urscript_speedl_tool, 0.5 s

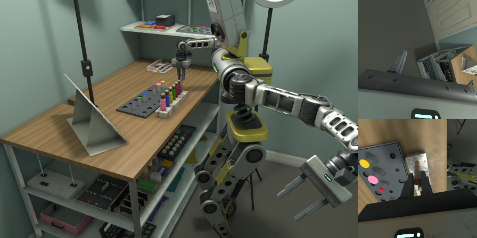R 14 668 1717, 0 100 0, 92 0 -39, 16. L 265 517 501, -71 70 -9, -50 -41 76, 50. Base. Camera 1606, 0 49 87, 100 0 0

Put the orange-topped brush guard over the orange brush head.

speedl(in_tool([0.000, 0.000, 0.014, 0.00, 0.00, 0.00]), a=5) # right
rq_move(255) # right
speedl(in_tool([0.000, 0.000, 0.000, 0.00, 0.00, 0.00]), a=5) # left
rq_move(138) # left
set_base([0.000, 0.000, 0.000])
